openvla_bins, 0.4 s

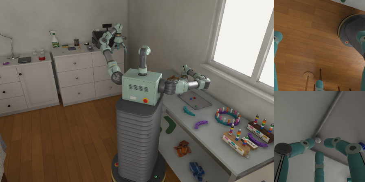R 458 -4 2043, -1 87 49, 43 45 -78, 22, tips 0 -19 147, 16 9 146, -17 10 147. L -186 -414 2059, -2 87 49, 94 18 -29, 142, tips 0 82 147, 71 -41 147, -71 -41 147. Base. Camera 1044, 2 -87 -49

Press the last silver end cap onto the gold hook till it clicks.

123 145 136 128 128 128 40 128 128 128 128 128 128 128 128 128 128 128 128 128 128 128 255 128 128 128 128 128 128 128 128 128 128 128 128
